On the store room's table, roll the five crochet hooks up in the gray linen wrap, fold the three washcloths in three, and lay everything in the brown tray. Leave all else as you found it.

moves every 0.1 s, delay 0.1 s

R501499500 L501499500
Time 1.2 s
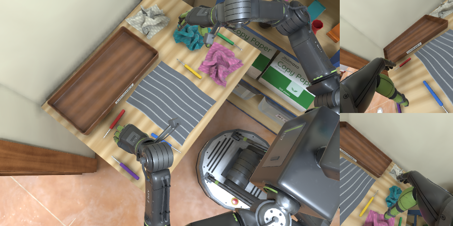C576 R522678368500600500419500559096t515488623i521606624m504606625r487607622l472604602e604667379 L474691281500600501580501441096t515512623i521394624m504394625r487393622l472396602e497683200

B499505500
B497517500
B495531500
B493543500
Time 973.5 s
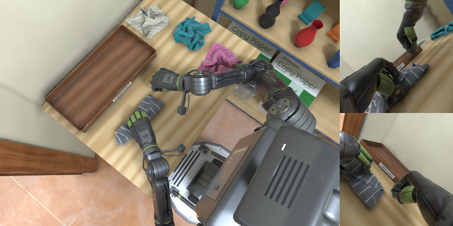C576 R488714332474596510410473535000t514543624i522552626m504550625r487550622l472553609e587705346 L474720304475579557532562428025t515473624i521433625m504434625r487434621l472431610e500728189

L500500499496498498500i500499500m500501500r500504500l500505500
L500500498t500494499i500502500m500502500r500504500l500505500
L501500497501500501500t500493498i500503499m500502499
L501500497504500502500i500504499r500502500
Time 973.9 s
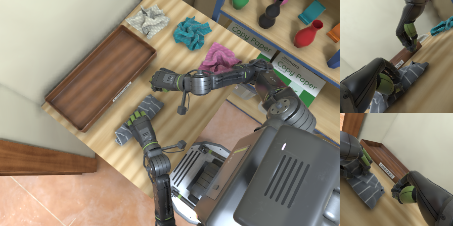C576 R488714332474596510410473535000t514543624i522552626m504550625r487550622l472553609e587705346 L474720303476583551536556425018t516468624i521435625m504437625r487439621l472437610e501728192

L501500497506500503500t500496499i500503499m500502499r500502500l500502500
L501500497i500502500
L501499498502500501500
L500499499t500499500m500501500
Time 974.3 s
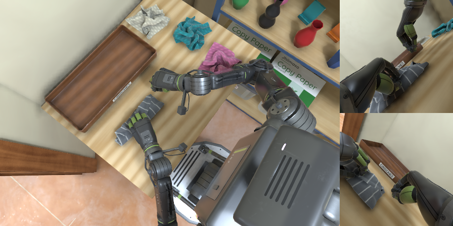C576 R488714332474596510410473535000t514543624i522552626m504550625r487550622l472553609e587705346 L475720303473579555534561429010t516464622i521439624m504439624r487441621l472439610e503729189

Lt500498500i500501500m500501500r500501500l500501500
Lt500497499i500502500m500502500
L500498499498500499500t501493498i500504499m500503500r500502500
L500497499496500498500i500504499l500501500
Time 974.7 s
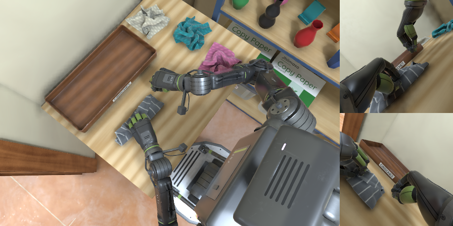C576 R488714332474596510410473535000t514543624i522552626m504550625r487550622l472553609e587705346 L475721303473579555534562429006t516461622i521441624m504440624r487442621l472440610e503729189

L500497500495500497500t500495498
L500497500494500497500t500497499i500502499m500502499r500502500l500502500
L500497499494500497500i500503500
L500497499493500497500
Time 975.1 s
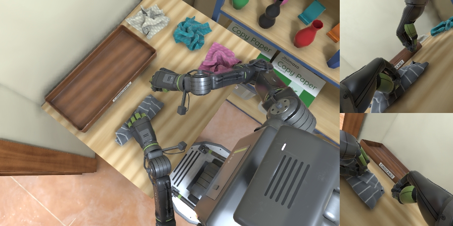C576 R488714332474596510410473535000t514543624i522552626m504550625r487550622l472553609e587705346 L475720303476583550536555425000t516457620i521443623m504442624r487443621l472441610e500728192

L500497499493500497500t500497499m500501500
L500496500494500497500m500502500r500501500l500501500
L501497500495500497500t500496499i500503499
L501497499495500498500l500501500
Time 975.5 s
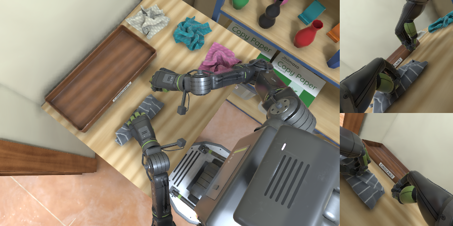C576 R488714332474596510410473535000t514543624i522552626m504550625r487550622l472553609e587705346 L475719303480589541538545420000t516457621i521444624m504444624r487445621l472443610e496728199

L500497499496500498500r500501500l500501500e488496507
L500498499496500498500t500496499i499504499m500501500l500501500
L499499499e491496503
Lt500495499r500501500l500501500e496498501
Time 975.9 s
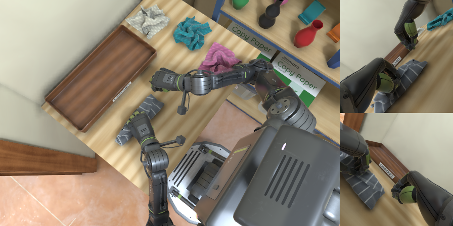C576 R488714332474596510410473535000t514543624i522552626m504550625r487550622l472553609e587705346 L475719302483592536540540417000t516456621i521443624m504445624r487446621l472444610e493726201

L500499499i500505498m500502500l500501500
Lr500501500
Lt501495498i500506498r500501500l500501500
Lt501494498r500501500l500501500
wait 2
R501499500 L500496499m500502499r500501500l500501500
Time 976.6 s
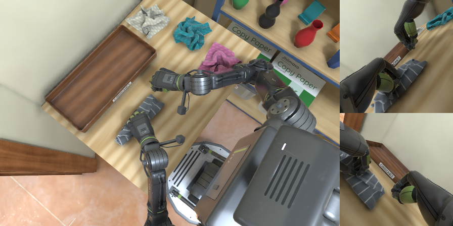C576 R488714332474596510410473535000t514543624i522552626m504550625r487550622l472553609e587705346 L475719302483592535540539417000t516456622i521443625m504446624r487448621l472446610e492726201

R501499501 L500494499499499500500
R502499503 L499492500498498499500e493497509
R503499504 L499491500498498499500e488495510
R503499504 L498490500497498499500e485493512
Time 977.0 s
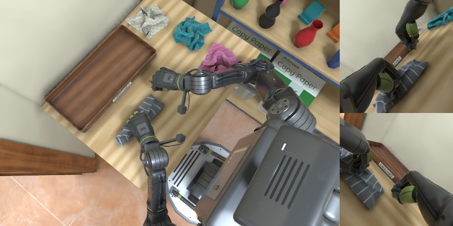C576 R489714333474596510410473535000t514543624i522552626m504550625r487550622l472553609e589704347 L475716303483593533541537417000t516456622i521443625m504446624r487449621l472447610e489725204

R503499504 L497489501496497498500e485492516
R503499504 L496489502495496497500e485490520
R503499504 L495489503493496496500e483488523
R503499505 L493489504492496495500e480485523
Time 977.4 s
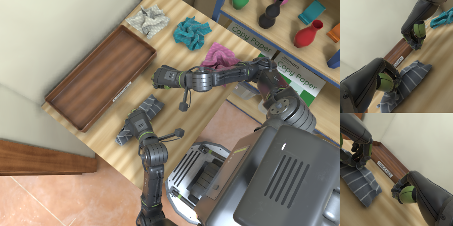C576 R490714335474596510410473535000t514543624i522552626m504550625r487550622l472553609e591703347 L473713303485595527546531417000t516456622i521443625m504446624r487449621l472447610e484722210

R503499505 L492490504492496495500e478482522
R503499505 L492493504493496496500e480483519
R503499504 L492494504493496496500e484484517
R503498503 L492494504494496496500e488485515
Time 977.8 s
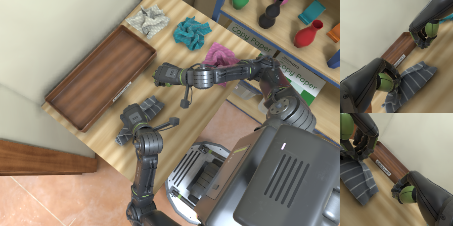C576 R491714338474596510410473535000t514543624i522552626m504550625r487550622l472553609e593701348 L470710305491599514553517417000t516456622i521443625m504447624r487449621l472447610e474714221

R503498503 L492495504495497496500e489487512
R502499502 L493497502496497497500e490489508
R501499501 L495498501497498498500e491491506
R501498500 L497498500e494494503
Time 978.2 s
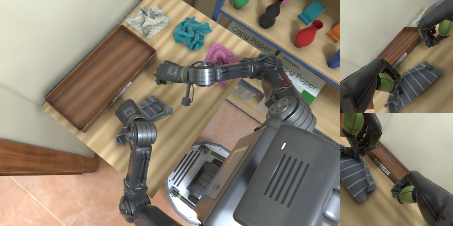C576 R492714340474596510410473535000t514543624i522552626m504550625r487550622l472553609e595700349 L467708307495600507558508419000t516456622i521443625m504447624r487449621l472447610e470709225

hold
hold
R500499499
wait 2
L499499500500499500500e497497501
